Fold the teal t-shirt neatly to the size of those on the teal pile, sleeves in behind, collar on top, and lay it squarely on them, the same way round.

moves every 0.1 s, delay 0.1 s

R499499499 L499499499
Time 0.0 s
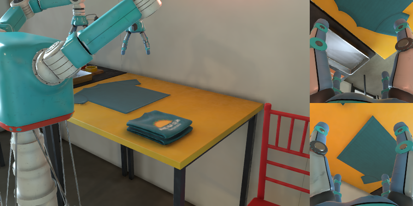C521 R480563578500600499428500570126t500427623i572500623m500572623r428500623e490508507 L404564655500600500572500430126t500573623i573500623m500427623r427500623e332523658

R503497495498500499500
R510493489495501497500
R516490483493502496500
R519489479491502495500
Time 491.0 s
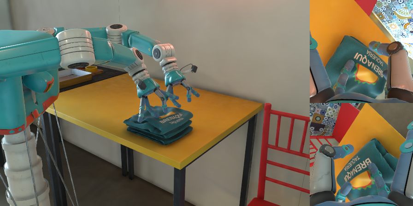C521 R503602502548581466447557562040t500474623i594500611m500527623r399500603e445536458 L525602529534581452561442445041t500527623i596500608m500472623r398500602e456549607

R483486503501500498500r500500499 L491486513499502501500r500500499
R484486503502500498500r502500502 L491486513499502502500r504500504
R484486504i503500497r502500502 L491486514498502502500r505500505
R484487503502500499500r501500501 L490487513
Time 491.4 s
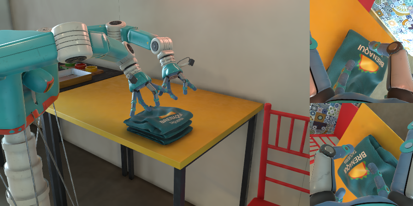C521 R496597503550581469448557564040t500474623i594500611m500527623r402500607e444531455 L522597535531581450560442445040t500527623i596500608m500473623r402500607e454547615

R483487504502500499500 L491487514499502501500
R484487503502500499500r499500499 L492487512499502501500
R490491501r499500499 L494491508
hold
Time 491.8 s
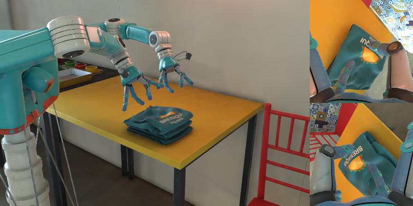C521 R490592505551581471449556565040t500474623i594500611m500527623r404500609e443528453 L519592541529580448560442444040t500527623i596500608m500473623r406500610e452545620

hold
Rr499500499 Lr498500498
R499499501 L499499500
R499504505499500500500 L496504499500499499500
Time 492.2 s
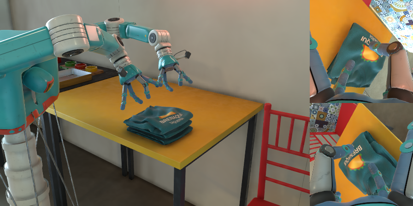C521 R490592505551581471449556565040t500474623i594500611m500527623r404500609e443528454 L519592541529580448560442444040t500527623i596500608m500473623r406500611e452545621

R500509508498500500500e501503514 L492509498501498498500r498500498
R500512509497500501500 L491512498501498498500
R499511510497500501500 L491511497501498498500r498500498
R499512509497501501500 L491511497501498498500r498500498
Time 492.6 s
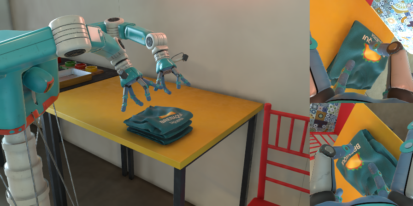C521 R490596508550581468448557564040t500474623i594500611m500527623r404500609e444530460 L516596540532580449560441445040t500527623i596500608m500473623r407500612e452545622

R500511509497501501500 L491511497501498498500
R500512510497500502500 L491512497501497498500r498500498e499497501
R500512509497500501500 L491512497r496500496e500496499
R499512505r499500499 L494511498501499499500e500501500
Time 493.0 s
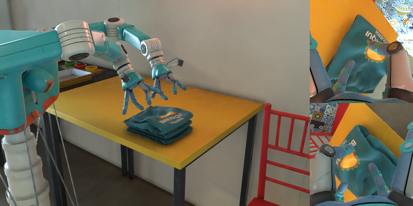C521 R490602512548580464447559561040t500474623i594500611m500527623r405500609e444535467 L512602539536580452560441447040t500527623i596500608m500473623r409500613e452544623

R499511502499499500500 L498510499r494500494e501505499
R499511501 L499510499r493500494
R499510501r498500498 L499510499r493500493
R499511501500500500500 L499510500
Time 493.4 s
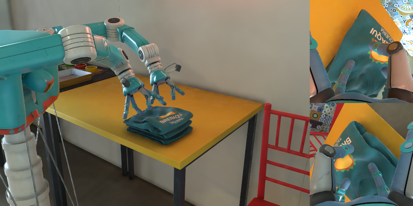C521 R490607513548580464447559560040t500474623i594500611m500527623r406500610e445538468 L512607539536580452560441446040t500527623i596500608m500473623r407500612e452546622

R499511500r497500497 L499510499r494500494
R499512500 L499511499
R499511501r496500496 L499510500r494500494
R498506502 L498505501r494500494
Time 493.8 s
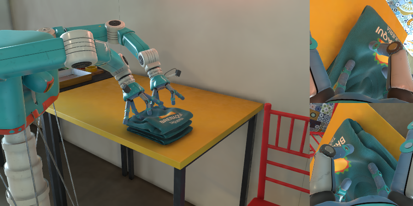C521 R490612513548580464447559561040t500474623i594500611m500527623r406500610e445541468 L511612539536580452560441446040t500527623i596500608m500473623r406500610e452549622

R496501502r496500495 L496500502r494500493
R495499503r496500495 L494498503r494500493
R495499504r496500495 L494498503
R495499504r496500495 L495498503m500498501r495500493
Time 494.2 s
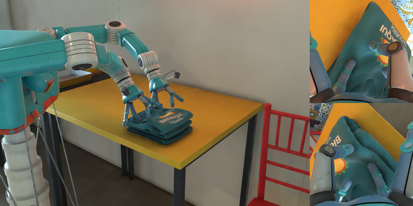C521 R489614514548580464447559561039t500474623i594500611m500526623r405500610e445541469 L510614540536580452560441446038t500527623i596500608m500475623r405500609e452549623

R495499503r496500494 L496498502r495500493
R496499502r496500494 L497498501r498500496
Rr496500494 Lm500498501r498500496
Rm500501501r496500494 L499499500r498500495
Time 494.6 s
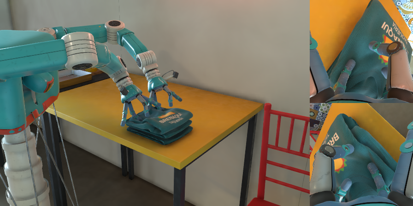C521 R488614515548580464447559561039t500474623i594500611m500526623r405500609e445541470 L509613541536580452560441446039t500527623i596500608m500474623r405500610e451549625

Rr496500494 Lr497500495
Rr495500493 Lm500497500r496500494
R498500501r495500493 L498499501r496500493
R497501502r494500492 L497500502r495500492
R495500503m500502500r495500492 L496500502r494500491
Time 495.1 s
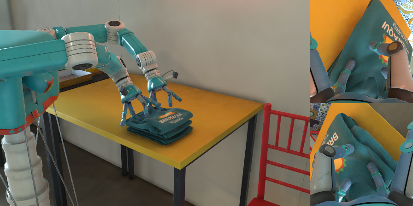C521 R487614515548580464447559561039t500474623i594500611m500525623r403500608e445541470 L509614541536580452560440446039t500527623i596500608m500474623r405500610e451549625

R495499503r496500493 L495499502m500497501r493500491
R495499504r495500493 L495499503r493500490
R495499504m500504501r495500492 L495499503500499500500r492500489
R494499504r495500492 L495499503r492500488
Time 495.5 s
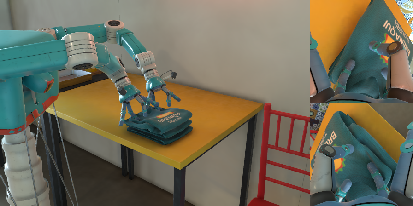C521 R486614517548580464447559561038t500474623i594500611m500525623r401500606e445541471 L507614543537580452560440447039t500527623i596500608m500474623r402500607e450549627

R495499504r494500491 L494499502m500496501r492500488
Rm500504501r495500491 L496499501r493500488
R498500501r495500492 Lr494500490
Rr496500493 Lr495500491
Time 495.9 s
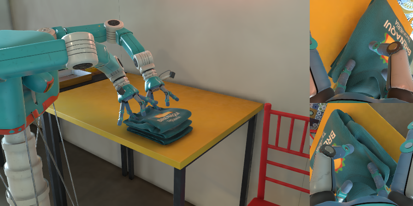C521 R485614517548580464447559561039t500474623i594500611m500526623r399500604e445541472 L506614544537580452560440447039t500527623i596500608m500474623r398500603e450548628

Rr496500493 Lm500495502r496500492
Rm500504501r497500494 Lr496500492
R499498501r497500494 L498497500r496500493
R499493501r497500494 L498492500r497500493
R499488501500500501500i503500497r498500495 L498487500501500501500r497500493
R499485501r498500495 L498484500501500502500r497500494
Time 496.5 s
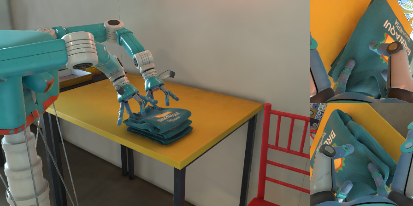C521 R484613518548580464447559561041t500474623i594500610m500528624r398500603e445540471 L506613544536580452560441447041t500527623i596500608m500472624r398500602e450547628

R498484500500500501500m500499500r498500495 L498483499m500500499r497500494
R498485501500500502500m500498499r498500495 L498483500501500501500m500503499r498500494
R499485500m500497499r498500495 L499483500501500501500m500503499r498500495
R499484497500500500500r498500495 L503483501r498500495
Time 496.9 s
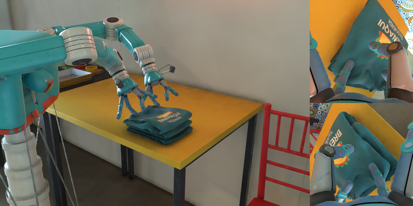C521 R484607518546582465446557562041t500474623i594500610m500528623r398500603e444537470 L505607544535581453561442445041t500527623i596500608m500471624r398500603e449544628

R499483493501500500500r498500496 L507482502500500501500r498500495
R498483492501500500500r499500496 L509482503500501501500r498500495
R498482491501500499500r499500496 L509482503500501501500r499500496
R498482492501500499500r499500496 L508482503500502501500r499500496
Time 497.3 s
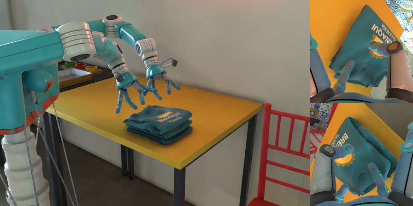C521 R484600515546582467446556563040t500474623i594500610m500527623r398500603e444532465 L508600545533582453561443444040t500527623i596500608m500473624r398500602e449542628

R499483491501500499500r499500496 L508482503r499500496
R499483491502500499500r499500497 L508482502500501501500r500500497
R499482492r503500503 L508482502500501501500r503500503
R499481492501501500500r504500504 L508483502499502500500r504500504
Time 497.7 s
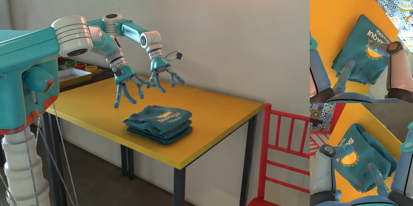C521 R484593512548582469447555564040t500474623i594500610m500527623r400500604e443528460 L512593545531582452560444443040t500527623i596500608m500473624r399500604e450541626

R499483493501501500500 L507484503499502500500r503500503
R499490496 L504491502r501500501
Rr498500498 L501495500
Lr498500498
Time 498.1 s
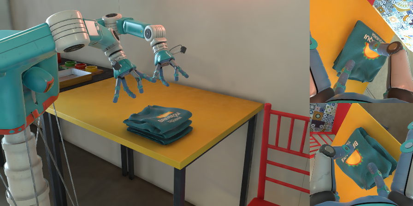C521 R483588509547583469448554566040t500474623i594500610m500527623r405500610e442526457 L515588546530582451559444442040t500527623i596500608m500473624r405500609e450540626

Lr498500498
R498500499500499499500r498500498 L501500500
R497506497500498498500 L508505497499498499500
R497511495499498498500 L516511493498496499500
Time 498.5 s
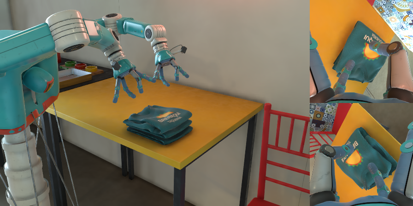C521 R483589509549582470447555565040t500474623i594500610m500527623r405500610e442526457 L517589546531581451560443443040t500527623i596500608m500473624r405500610e450541625

R497514494498498497500 L519514491498496499500
R496514494498497497500 L520513492498496498500
R495514495498497497500 L519511492497496498500
R496513494498497497500 L519512492497496498500
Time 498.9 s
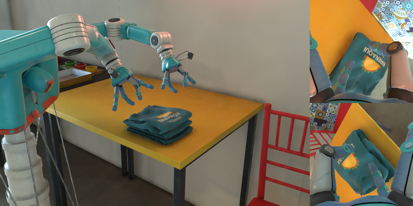C521 R482596507553579469447559561040t500474623i594500610m500527623r405500610e443528455 L525595542535579450562440449040t500527623i596500608m500473624r405500610e453546618

R496514495498497498500e501503499 L520512492497496498500
R496514494498497498500 L520513492498496498500
R496513495499497497500 L519513492498496499500
R496513495499498497500 L517512493498496499500
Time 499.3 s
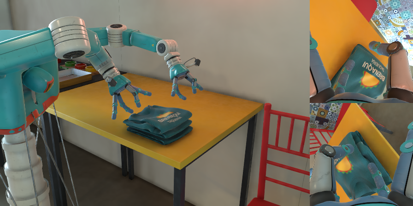C521 R480601505557577470447562557040t500474623i594500610m500527623r405500610e443530455 L533600538539577449563437454040t500527623i596500608m500473624r405500610e455551611

R498513497 L510511495
R499512499 L502511498
R499511501 L499510500
R499511501 L498510499
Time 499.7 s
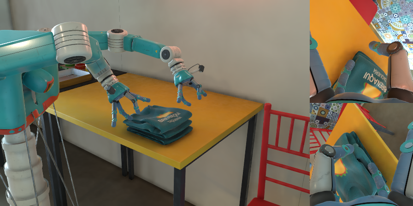C521 R480608504559575470447564556040t500474623i594500610m500527623r405500610e445534455 L537606536541576449564436457040t500527623i596500608m500473624r405500610e456556605

R500511500 L498511499
R500511500 L498511499
R499511501 L499511500
R499510501 L499509500
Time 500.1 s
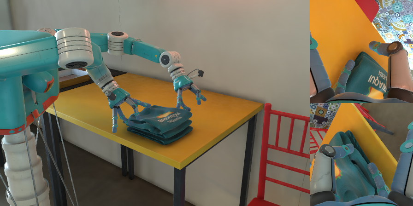C521 R480613504559575470447564556040t500474623i594500610m500527623r405500610e445538456 L537612536541576449564436457040t500527623i596500608m500473624r405500610e456559605

L499505500
hold
R499499500
hold
L498497500
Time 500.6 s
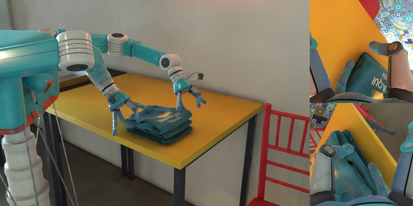C521 R480615504559575470447564556040t500474623i594500610m500527623r405500610e446539457 L537613536541576449564436457040t500527623i596500608m500473623r405500610e456560604

R501501502 L496495498
R502502504 L495494497
R503501504 L495495496
R503499503 L495497496
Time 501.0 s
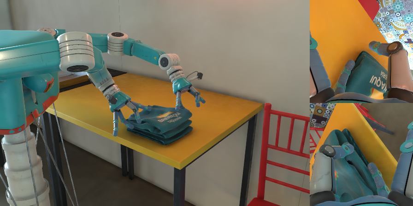C521 R481616505559575470447564556040t500474623i594500610m500527623r405500610e446540458 L535612535541576449564436457040t500527623i596500608m500473623r405500610e456559605

R503499503 L495498496
R503499503 L495498496
R504498503 L496498496e500496500
R504498503 L496498496e500496500
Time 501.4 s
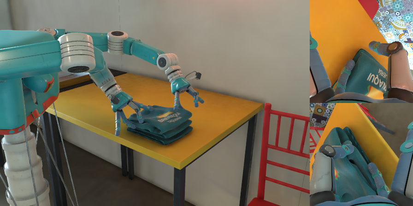C521 R483616506559575470447564556040t500474623i594500610m500527623r405500610e446541459 L534612533541576449564436457040t500527623i596500608m500473623r405500610e456558606

R503498503 L495498496e500495500
R503498503 L495498497e500496500
R503499503 L495498496e500499500
R503499503 L496499497
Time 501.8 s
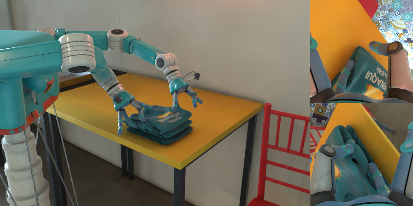C521 R485616507559575470447564556040t500474623i594500610m500527623r405500610e446541460 L532612532541576449564436457040t500527623i596500608m500473623r405500610e456556606

L498499498
hold
hold
hold
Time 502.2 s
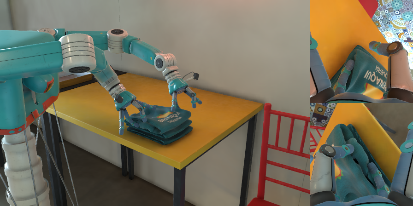C521 R486616508559575470447564556039t500474623i594500610m500526623r405500610e446541460 L531612531541576449564436457040t500527623i596500608m500473623r405500610e456556606

hold
R497498497m500501501 L501497503
R495497494 L503496505
R495496493m500501500 L504496507
R494496494 L504496507
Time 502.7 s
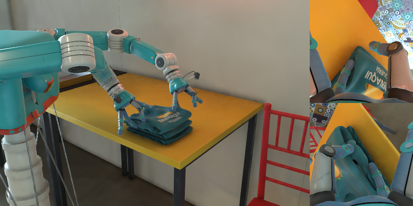C521 R484615506559575470447564556040t500474623i594500610m500527624r405500610e446540459 L533611533541576449564436457040t500527623i596500608m500473623r405500610e456557606

R494496494e499494496 L504496507
R494495494 L503495507
R495488495 L501488507
R495479496m500499500 L499481507
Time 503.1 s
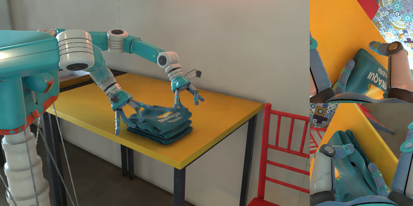C521 R482613504559575470447564556040t500474623i594500610m500527623r405500610e445537456 L534609536541576449564437457040t500527623i596500608m500473623r405500610e456556607

R496474497 L497477506
R496474498 L496477507
R498478500500501501500 L492481507501502500500
R500481502501502502500 L488483507502503500500
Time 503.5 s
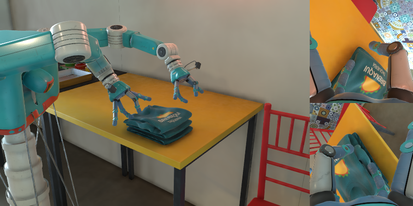C521 R481603503558575470447563556040t500474623i594500610m500526623r405500610e444531454 L533601539541576449564437456040t500527623i596500608m500473623r405500610e455551612

R502482503501503503500 L485484506502504500500
R502482503501503503500 L485485507502504501500
R501483503501503503500 L485485507503504501500
R501482503501503502500 L485484507503504501500
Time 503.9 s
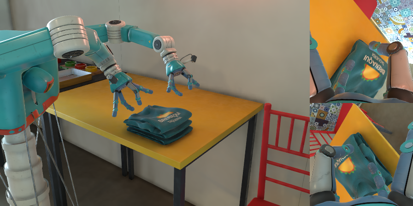C521 R482596504553579469447560560040t500474623i594500610m500526623r405500610e443528454 L527595542537578450561439450040t500527623i596500608m500473623r405500610e453546618

R501482503501503502500 L484485506503503501500
R501483504501503503500 L485485506502503501500
R502483503501503503500e497491505 L485484506502504500500
R502484503501503502500 L486486506502504501500
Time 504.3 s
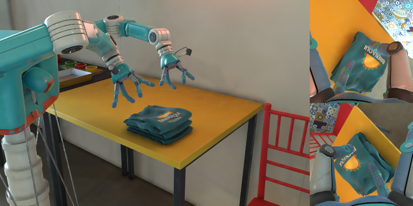C521 R483589505549581468447557563040t500474623i594500610m500526623r405500610e442525455 L521589545534580451559441445040t500527623i596500608m500473623r405500610e451541623

R500488502500502501500 L491490504
L496495501501501500500
R500499500500500500500
hold
